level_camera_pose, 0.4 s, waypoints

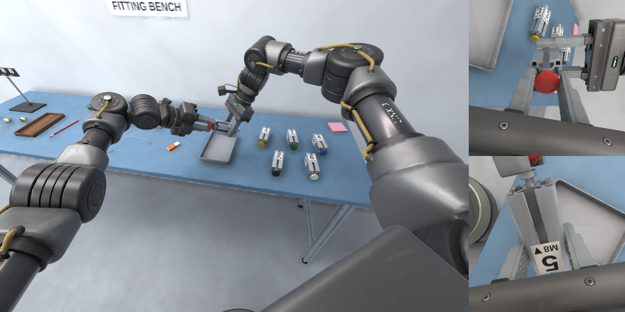R -25 417 582, -43 89 -12, -45 -10 89, 40. L -87 372 546, 75 50 43, 59 -80 -10, 29. Camera 1397, 0 69 72, 100 0 0
R494604395457589488455490589040 L478593387575550543559420490029

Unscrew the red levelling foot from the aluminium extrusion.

R494604396457589487455490589000 L478593387575550543565454439044
